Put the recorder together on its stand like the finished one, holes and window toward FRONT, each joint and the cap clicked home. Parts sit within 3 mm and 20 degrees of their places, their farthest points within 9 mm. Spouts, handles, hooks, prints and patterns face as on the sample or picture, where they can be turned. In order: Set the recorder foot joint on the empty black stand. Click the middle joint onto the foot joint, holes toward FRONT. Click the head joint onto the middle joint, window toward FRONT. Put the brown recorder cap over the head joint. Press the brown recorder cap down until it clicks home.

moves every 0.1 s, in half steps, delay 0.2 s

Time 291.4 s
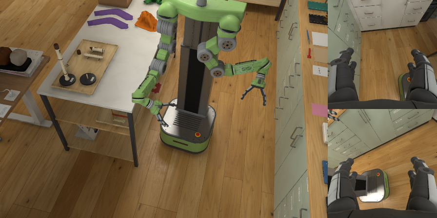C551 R514891556579560491461540417126t518426647i518574647m482574647r482426647e496853632 L654880577472564429408503539126t518574647i518426647m482426647r482574647e597856630

L501500502
hold
hold
hold
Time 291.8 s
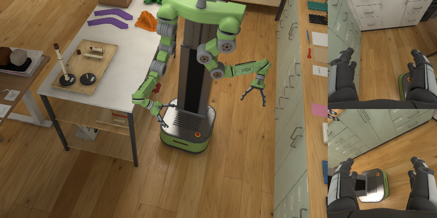C551 R514892556579560491461540417126t518426647i518574647m482574647r482426647e496856632 L654881577472564429408503539126t518574647i518426647m482426647r482574647e597859630

B503499496
B514497485
B527493469
B537490458
R490508491 B538490458
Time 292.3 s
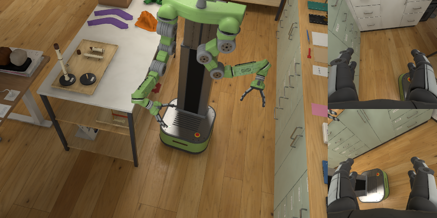C551 R512892556579560490459539418126t518426647i518574647m482574647r482426647e494856631 L652881575471564429409503541126t518574647i518426647m482426647r482574647e596859628

B530492467
B515496484
hold
hold
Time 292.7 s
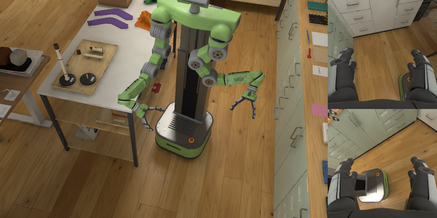C551 R489894548578560482451541423126t518426647i518574647m482574647r482426647e481856627 L630881551463565433414503551126t518574647i518426647m482426647r482574647e582859612

hold
hold
hold
hold
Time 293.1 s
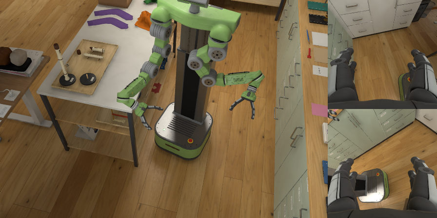C551 R490892551577560480450539423126t518426647i518574647m482574647r482426647e481856627 L631881553462564433414503551126t518574647i518426647m482426647r482574647e582859612

hold
hold
hold
hold
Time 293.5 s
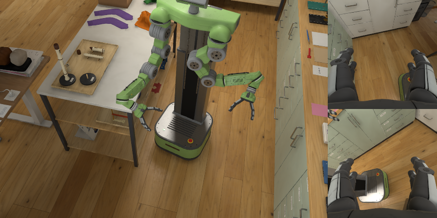C551 R489893549578560481450540423126t518426647i518574647m482574647r482426647e481856627 L630881551463565433414503551126t518574647i518426647m482426647r482574647e581859612

R492498507t500505500i500495500m500495500r500505500
R478498516t500510500i500490500m500490500r500510500
R454492538500504500500t500511500i500489500m500489500r500511500
R431486557501510502500t500510500i500489500m500489500r500511500
